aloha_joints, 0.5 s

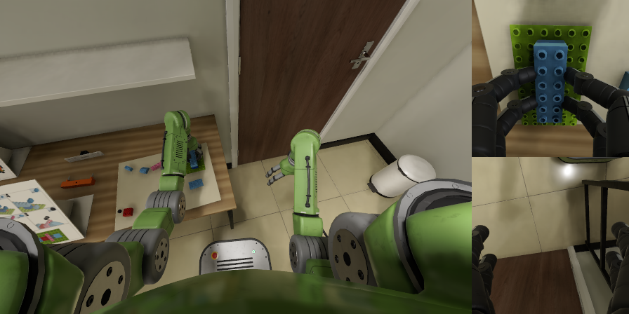R joints 9 -37 66 83 59 -146 -40, 385 -247 103, 0 0 -100, 0 100 0, 126, tips 18 -74 147, 18 74 147, -18 74 147, -18 -74 147. L joints -3 16 20 68 132 132 55, 560 170 54, 1 0 -100, -18 98 0, 24, tips 19 19 146, 18 -21 146, -18 -21 146, -18 20 146. Torso joints 711. Base. Camera 96 -7 783, 52 -4 -85, -9 -100 0
[-0.055, 0.283, 0.353, 1.191, 2.304, 2.296, 0.966, 0.19, 0.019, 0.019, 0.146, 0.018, -0.021, 0.146, -0.018, -0.021, 0.146, -0.018, 0.020, 0.146, 0.157, -0.638, 1.151, 1.440, 1.027, -2.555, -0.700, 1.00, 0.018, -0.074, 0.147, 0.018, 0.074, 0.147, -0.018, 0.074, 0.147, -0.018, -0.074, 0.147, 0.711, 0.000, 0.000, 0.000]

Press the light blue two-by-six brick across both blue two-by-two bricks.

[-0.054, 0.311, 0.293, 1.158, 2.364, 2.204, 1.023, 0.08, 0.018, -0.013, 0.128, 0.018, 0.023, 0.119, -0.018, 0.023, 0.119, -0.018, -0.023, 0.120, 0.153, -0.626, 1.155, 1.424, 1.030, -2.560, -0.693, 1.00, 0.018, -0.074, 0.147, 0.018, 0.074, 0.147, -0.018, 0.074, 0.147, -0.018, -0.074, 0.147, 0.709, 0.000, 0.000, 0.000]
